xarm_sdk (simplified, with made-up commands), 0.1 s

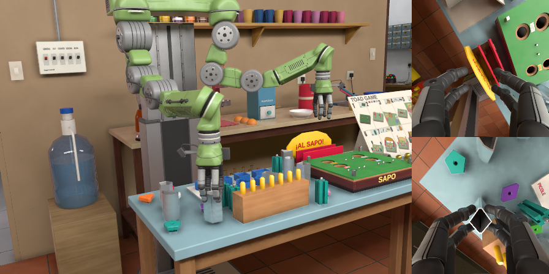R 615 -167 882, 0 0 -100, -79 62 0, 14, tips 19 -15 146, 18 15 146, -18 15 146, -18 -16 146. L 306 526 999, 0 0 -100, 87 -49 0, 45, tips 18 31 147, 18 -30 146, -18 -30 146, -18 30 147. Base. Camera 1460 -588 1236, -88 43 -20, 45 89 -5
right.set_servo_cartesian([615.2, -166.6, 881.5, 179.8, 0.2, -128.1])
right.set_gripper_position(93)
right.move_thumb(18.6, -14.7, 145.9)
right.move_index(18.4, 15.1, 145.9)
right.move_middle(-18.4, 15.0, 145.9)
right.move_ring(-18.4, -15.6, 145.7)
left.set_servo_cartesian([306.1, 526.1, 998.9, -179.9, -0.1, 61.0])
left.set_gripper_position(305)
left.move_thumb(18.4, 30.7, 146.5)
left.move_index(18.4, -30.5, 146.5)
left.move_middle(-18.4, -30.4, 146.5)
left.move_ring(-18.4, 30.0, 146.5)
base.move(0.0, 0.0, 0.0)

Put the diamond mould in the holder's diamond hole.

right.set_servo_cartesian([610.8, -164.2, 911.8, 179.7, 0.1, -124.6])
right.set_gripper_position(0)
right.move_thumb(18.4, -9.6, 143.9)
right.move_index(18.4, 7.3, 142.9)
right.move_middle(-18.4, 8.4, 143.1)
right.move_ring(-18.4, -9.0, 143.0)
left.set_servo_cartesian([305.9, 526.3, 998.8, -179.9, -0.1, 61.0])
left.set_gripper_position(306)
left.move_thumb(18.4, 31.0, 146.8)
left.move_index(18.4, -30.6, 147.0)
left.move_middle(-18.4, -30.6, 147.0)
left.move_ring(-18.4, 30.7, 146.9)
base.move(-0.1, -0.1, 0.0)
